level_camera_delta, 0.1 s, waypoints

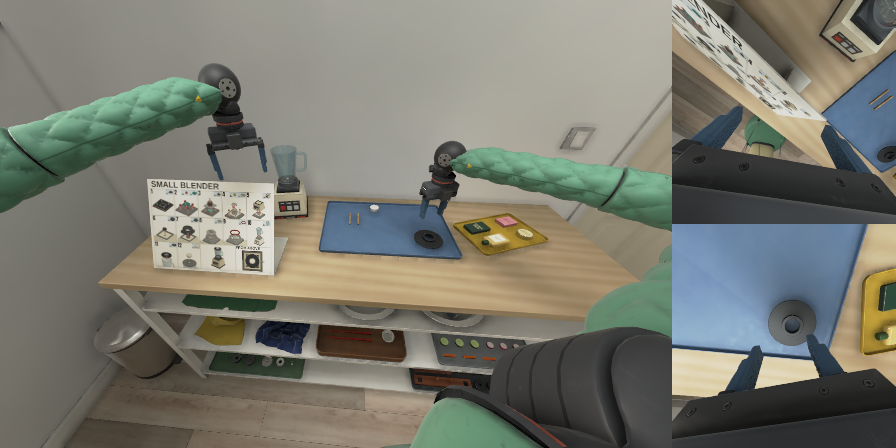R 341 462 656, 0 100 0, 97 0 25, 62. L -267 276 600, 0 100 0, 91 0 42, 110. Base. Camera 596, 0 61 79, 100 0 0

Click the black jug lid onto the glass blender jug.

R517563493500481500500 L500500500 B500500500
